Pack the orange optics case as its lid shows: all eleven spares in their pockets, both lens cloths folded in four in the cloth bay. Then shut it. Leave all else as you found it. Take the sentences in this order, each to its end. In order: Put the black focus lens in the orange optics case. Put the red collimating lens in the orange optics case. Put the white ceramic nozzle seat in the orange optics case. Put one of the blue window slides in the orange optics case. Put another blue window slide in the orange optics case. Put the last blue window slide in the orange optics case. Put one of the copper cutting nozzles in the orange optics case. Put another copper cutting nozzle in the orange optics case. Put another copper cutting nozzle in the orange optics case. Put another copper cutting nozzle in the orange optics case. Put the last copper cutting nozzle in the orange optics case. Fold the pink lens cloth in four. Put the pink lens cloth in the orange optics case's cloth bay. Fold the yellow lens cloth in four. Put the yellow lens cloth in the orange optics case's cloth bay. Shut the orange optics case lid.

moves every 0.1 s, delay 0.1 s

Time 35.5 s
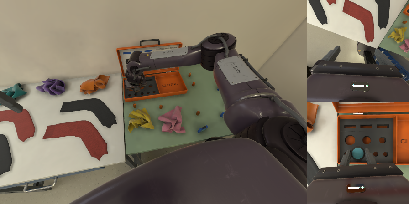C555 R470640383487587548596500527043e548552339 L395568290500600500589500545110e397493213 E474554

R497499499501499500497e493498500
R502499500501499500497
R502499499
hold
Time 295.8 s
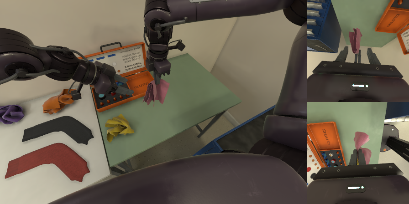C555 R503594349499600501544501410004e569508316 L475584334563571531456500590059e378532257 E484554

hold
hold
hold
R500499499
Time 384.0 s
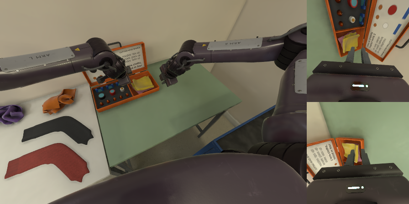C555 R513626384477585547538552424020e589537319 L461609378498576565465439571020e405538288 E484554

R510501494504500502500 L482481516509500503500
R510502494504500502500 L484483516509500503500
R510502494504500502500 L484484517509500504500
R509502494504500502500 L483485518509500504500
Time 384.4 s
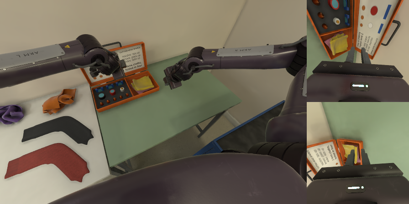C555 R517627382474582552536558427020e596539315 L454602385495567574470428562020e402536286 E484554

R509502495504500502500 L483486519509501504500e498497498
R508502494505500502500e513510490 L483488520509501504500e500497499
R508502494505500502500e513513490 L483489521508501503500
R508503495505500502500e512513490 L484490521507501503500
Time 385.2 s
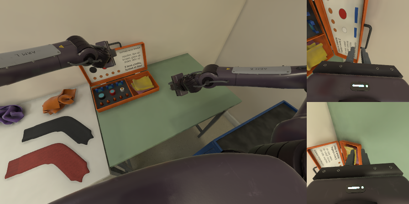C555 R525631378469572562532569435020e608547304 L439592406490546588479412543020e402535285 E484554

R507505494505500502500 L482494525507500503500
R505503495504500502500e506508492 L486495520506500502500
R503501497e504508495 L490497513504500501500e510504506
R501500498 L494498505502500501500
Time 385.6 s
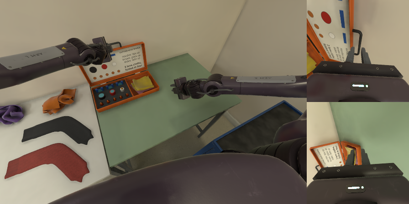C555 R528633376467567566530574440020e612549299 L433590417489537592483408535020e405538288 E484554

L498498500
hold
hold
L499500501
L499501505
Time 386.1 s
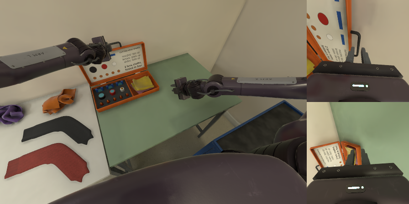C555 R528633376467567566530574440020e613550299 L432590418488536593484407534020e406538288 E484554

L498503509
L498504512
L498505513
R500499498 L498505513
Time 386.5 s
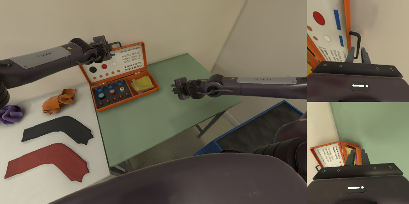C555 R528633376467567566530574440020e613550299 L431592423488536593484407534020e409541291 E484554

L497505512
L497504512
L498503509
L499501505
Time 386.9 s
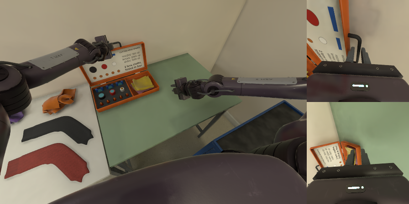C555 R528633376467567566530574440020e613550298 L430595430488536593484407534020e416546294 E484554

L499500501
hold
hold
L498499498500500500497
hold
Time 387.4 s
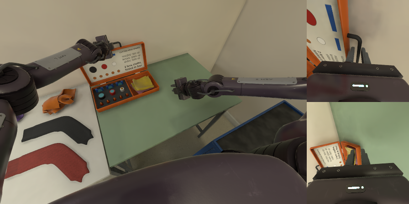C555 R528633376467567566530574440020e613550298 L430595431488536593484407534020e419547295 E484554

hold
hold
L499498497501500500497
hold
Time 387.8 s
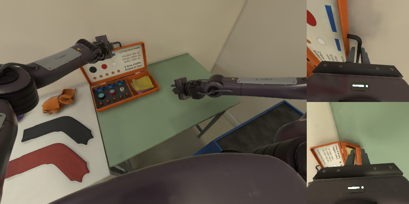C555 R528633376467567566530574440020e613550298 L430595431489536593484407534017e419547295 E484554

L499499498500500500497
L500499498
L500499498500500500497
hold
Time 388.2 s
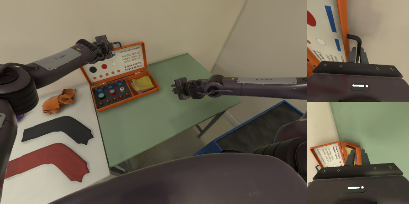C555 R528633376467567566530574440020e613550298 L430595431488536593484407534012e419547295 E484554

hold
hold
L502499494
L503498490500500499500
L506497486
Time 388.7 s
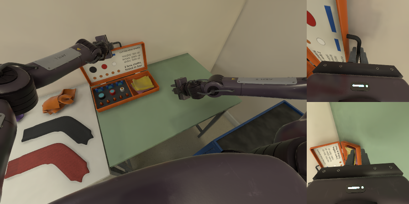C555 R528633376467567566530574440020e613550298 L430595430488536593484407534010e418547295 E484554

L507497483499500499500
L509497480e490491495
L510498478e490490495
L510499478499501499500
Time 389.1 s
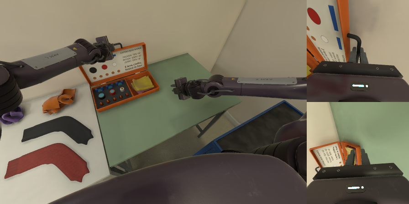C555 R528633376467567566530574440020e613550298 L433593424488536592484408534010e412543292 E484554

L510500479
L510501479499500498500
L510502479
L510503479499500499500
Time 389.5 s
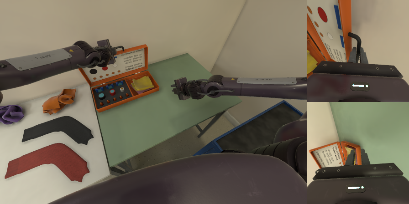C555 R528633376467567566530574440020e613550299 L438593414488538592483408535010e406539288 E484554

L510504479e495497496
L510505479499501498500e495496496
L509505480498501498500e495499497
L509506480
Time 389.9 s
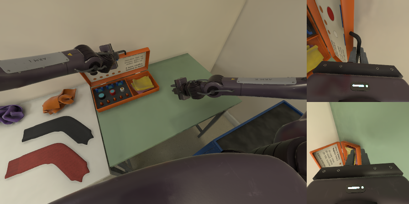C555 R528633376467567566530574440020e613550299 L442595406489538592483408536010e403537287 E484554

R499499499 L509507480
L509508480499500499500
L509509481
L509510482499500499500
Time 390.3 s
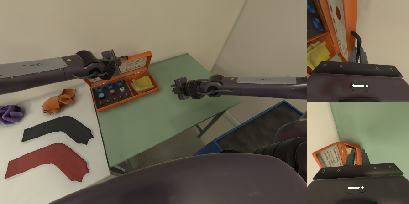C555 R528633376467567566530574440020e613550299 L446598397489540591482409538010e400537285 E484554

L509511482
L509511482499500499500e500503500
L508512483e501503501
L508513484499500499500e501504500
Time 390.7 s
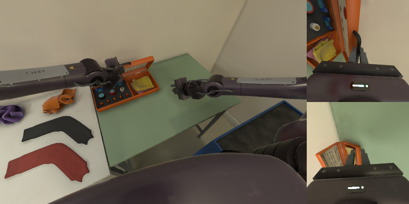C555 R528633376467567566530574440020e613550299 L450603389489541590481410539010e399539284 E484554

L508514484
L508514485499501499500
L508515485
L507515486499500499500
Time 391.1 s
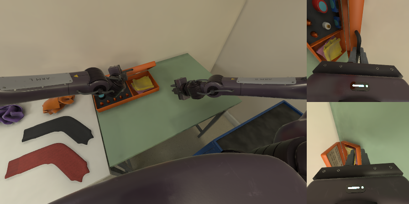C555 R528633376467567566530574440020e613550299 L454609382490543590481410540010e399541284 E484554

L507516486
L507517487499500499500
L506517488e505506504
L506518488e506506505
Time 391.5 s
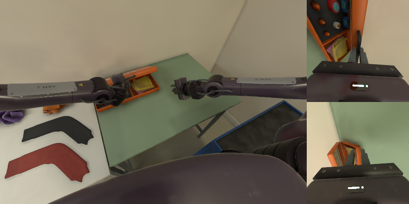C555 R528633376467567566530574440020e613550299 L457617376490544589480411541010e400545285 E484554

L506518489499500499500e506507504
L505519489e506507505
L505519490
L505519491499500500500
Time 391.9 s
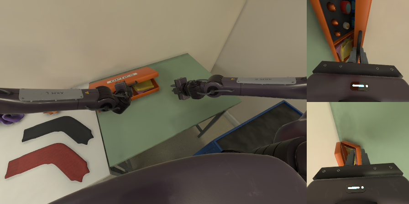C555 R528633376467567566530574440020e613550299 L459625372490545589479412542010e401547287 E484554

L504519492
L504520493499501499500
L503520493
L503518495499500500500
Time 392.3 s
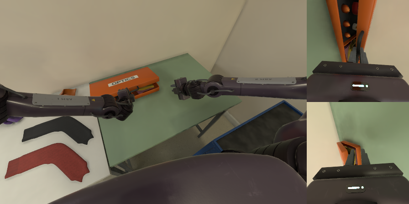C555 R528633376467567566530574440020e613550299 L461634368491546588478413544010e404551289 E484554

L502517495
L502514496499500500500e508506504
L501511497e506503504
L501508498
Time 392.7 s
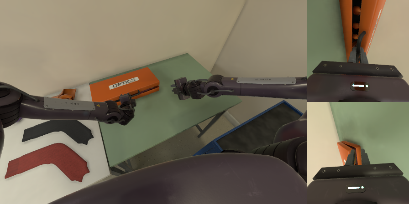C555 R528633376467567566530574440020e613550299 L462642366491547588478413544010e408554290 E484554

L501505498
hold
R500499499501500500500 L500500499
hold
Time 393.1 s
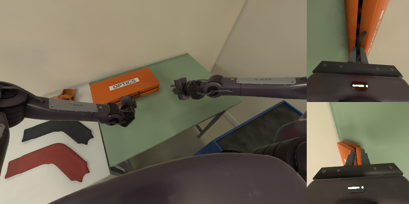C555 R528633376467567566530574440020e613550299 L462645366491547588478413544010e409555291 E484554

hold
L500500499
L501503499
L501505498
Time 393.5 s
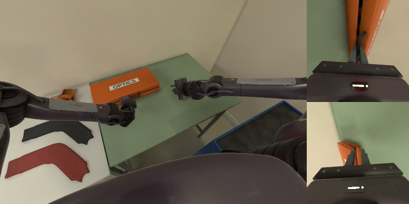C555 R528633376467567567530574440020e613551299 L462646366491547588478413544010e409556291 E484554

L501505498
L500503499
L500502499
hold
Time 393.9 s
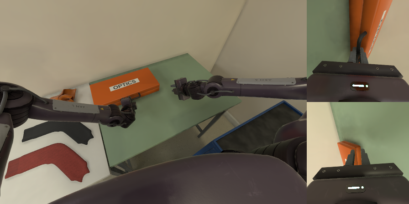C555 R528633376467567567530574440020e613551299 L462648366491547588478413544010e410556291 E484554

R499499499
hold
hold
L500501499499501500516
hold
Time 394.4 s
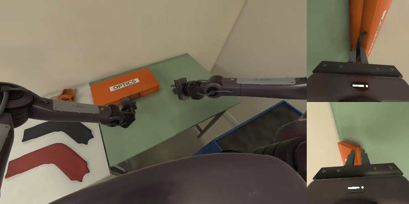C555 R528633376467567567530574440020e612551299 L462648366491547588478413544010e410557292 E484554

hold
hold
hold
L499499499500500500500
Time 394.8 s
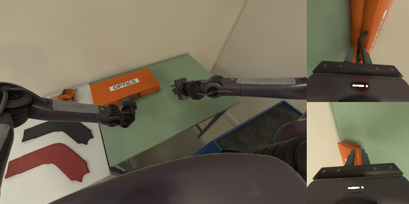C555 R528633376467567567530574440020e612551299 L462648366491548587478413545026e410556291 E484554

hold
hold
hold
hold
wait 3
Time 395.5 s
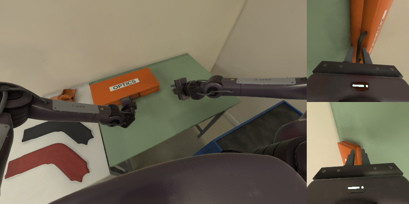C555 R528633376467567567530574440020e612551299 L462648366491548587478413545026e410556291 E484554

hold
L500498497
L501496494
L501493490
L501491486
L500490483
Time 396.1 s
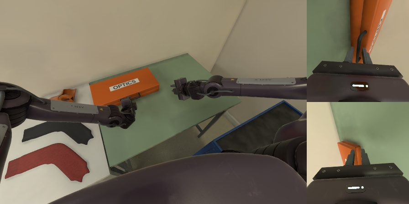C555 R528633376467567567530574440020e612551299 L463647364491548587478414545026e409556291 E484554

R500499499500500500513 L500489482500500500512
L499488481498499499500
R500498498499500499528 L499487480496498499526
R500496497 L498486478494498499500
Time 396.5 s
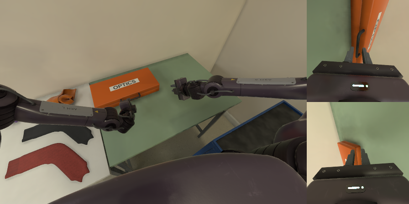C555 R528633376467567566530574440028e612550299 L463641355491550586477415547026e401555286 E484554

R501495497499500500528 L497485476494498499540e477516481
R503495497499500500500 L494484475494498498500e476519477
R503493496499500499516 L494483474494498498527e477527473
R503492496499500499500 L493482473494498499500e483536471
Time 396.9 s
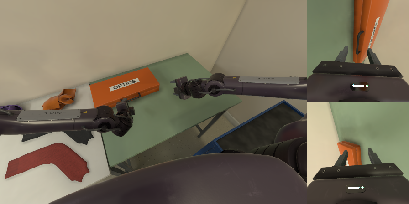C555 R529632376467568565530573439064e613550298 L462635346490557581474419553066e393561279 E484554

R504491496499500499516 L492482474494498499514e492544472
R503493496 L493486480496498499500e500537479
R502496497 L495492488498498500500
R501498498 L497494492498499500500
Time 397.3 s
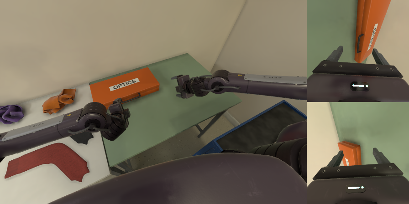C554 R531628374468569564531572438094e615549295 L458628336489564576471425559094e389580266 E484554

R501498499499500500500 L499495492
R501497498 L498495492499499500500
R501496498 L502493492499500499500e514528491
R501496497 L508491492500502498500e520542475
